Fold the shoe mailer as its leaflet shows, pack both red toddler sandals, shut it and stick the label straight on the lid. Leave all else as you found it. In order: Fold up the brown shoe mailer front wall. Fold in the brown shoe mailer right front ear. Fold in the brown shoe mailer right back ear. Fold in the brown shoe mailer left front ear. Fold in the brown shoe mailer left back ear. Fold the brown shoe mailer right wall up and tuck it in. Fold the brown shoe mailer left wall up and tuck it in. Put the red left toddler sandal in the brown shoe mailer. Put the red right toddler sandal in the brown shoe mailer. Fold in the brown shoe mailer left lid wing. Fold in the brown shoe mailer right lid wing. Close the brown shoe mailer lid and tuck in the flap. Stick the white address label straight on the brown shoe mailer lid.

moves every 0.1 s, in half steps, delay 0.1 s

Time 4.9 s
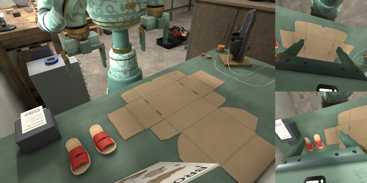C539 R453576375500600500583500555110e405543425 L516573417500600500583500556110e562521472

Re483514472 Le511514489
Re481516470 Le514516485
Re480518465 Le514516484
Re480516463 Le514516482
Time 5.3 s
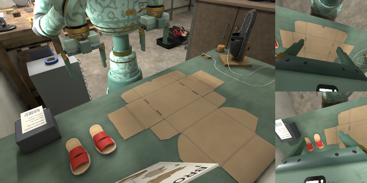C539 R453575375500600500583500555110e402546419 L516573417500600500583500556110e565525469

Re480514463 L502498502e514514482
Re478510461 Le514514482
Re478506461 Le514512482
Re480504463 L500500500e512510481
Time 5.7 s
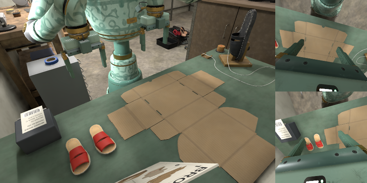C539 R453575375500600500583500555110e397549411 L516573417500600500583500556110e568528466

R500500500e485504470 Le510508483
Re489504475 L500500500e508508487
Re492504481 Le507506489
L500502502
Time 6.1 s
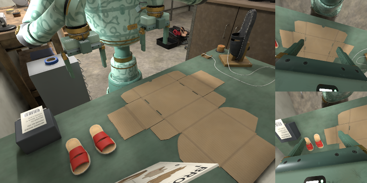C539 R453575375500600500583500555110e394550404 L516573417500600500583500556110e570530462

Re497502494 Le502504496
hold
hold
hold
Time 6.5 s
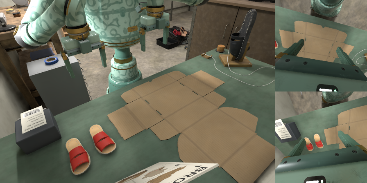C539 R453575375500600500583499556110e393551402 L516573417500600500583500556110e571531461

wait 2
R500502500
R500504498498498500500
R503506494494496501500
R505508489490494503500
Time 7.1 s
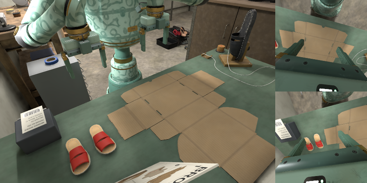C539 R453576375501600500583500556110e393551403 L516573417500600500583500556110e571531461

R506510485486490502500
R508512481482486502500
R513512477480484502500e507512509
R515512474475482503500
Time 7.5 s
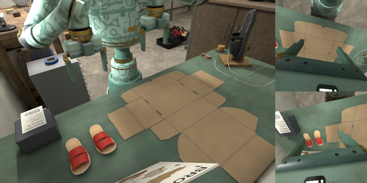C539 R454578371499599489578507562110e395553404 L516573417500600500583500556110e571531461

R519510472471480505500
R524508471469478504500
R530502467465474504500
R536498468461470506500e514520520
